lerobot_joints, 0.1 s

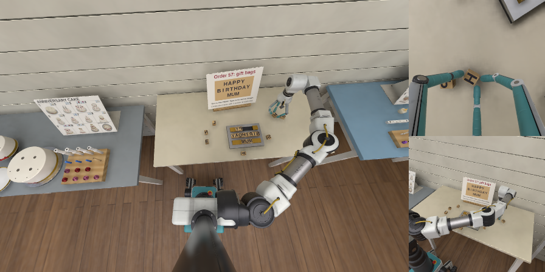R joints 105 53 -109 50 -81 88 142, 645 -499 25, -6 -4 -100, 83 56 -7, 33, tips 0 -38 200, 13 8 200, -13 8 200. Torso joints 283. Base. Camera 115 -10 922, 36 1 -93, 1 -100 -1
{"j1.pos": 105.4, "j2.pos": 53.0, "j3.pos": -109.1, "j4.pos": 50.2, "j5.pos": -81.1, "j6.pos": 88.5, "j7.pos": 141.9, "grip.pos": 19, "thumb_x.pos": 0.0, "thumb_y.pos": -38.0, "thumb_z.pos": 200.0, "index_x.pos": 13.1, "index_y.pos": 7.9, "index_z.pos": 200.1, "middle_x.pos": -12.6, "middle_y.pos": 7.6, "middle_z.pos": 200.0, "t1.pos": 283.1, "forward.pos": 0.0, "left.pos": 0.0, "turn_left.pos": 0.0}

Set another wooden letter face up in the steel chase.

{"j1.pos": 105.1, "j2.pos": 53.0, "j3.pos": -109.0, "j4.pos": 50.3, "j5.pos": -81.1, "j6.pos": 88.1, "j7.pos": 141.9, "grip.pos": 19, "thumb_x.pos": 0.0, "thumb_y.pos": -38.2, "thumb_z.pos": 200.0, "index_x.pos": 13.1, "index_y.pos": 8.0, "index_z.pos": 200.0, "middle_x.pos": -12.3, "middle_y.pos": 7.3, "middle_z.pos": 200.0, "t1.pos": 283.1, "forward.pos": 0.0, "left.pos": 0.0, "turn_left.pos": 0.0}
